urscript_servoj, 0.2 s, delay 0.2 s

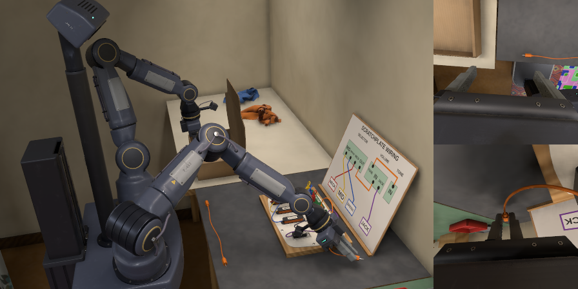R joints -45 87 -65 82 -136 -13 23, 665 -171 41, 59 -35 -73, 52 85 1, 12. L joints 2 -8 -21 125 -25 52 -11, 289 360 199, 8 0 -100, 0 -100 0, 110. Torso joints 577. Base. Camera 160 -1200 975, 11 89 -44, 98 -17 -8
servoj([-0.7849, 1.5158, -1.1353, 1.4300, -2.3692, -0.2275, 0.4061]) # right
rq_move(226) # right
servoj([0.0396, -0.1360, -0.3697, 2.1888, -0.4287, 0.9006, -0.1901]) # left
rq_move(0) # left
set_torso([0.577])
set_base([0.000, 0.000, 0.0000])

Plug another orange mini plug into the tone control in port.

servoj([-0.8235, 1.5334, -1.3536, 1.2275, -2.4287, -0.8307, 0.8116]) # right
rq_move(254) # right
servoj([0.0384, -0.1395, -0.3675, 2.1864, -0.4288, 0.9071, -0.1890]) # left
set_torso([0.576])
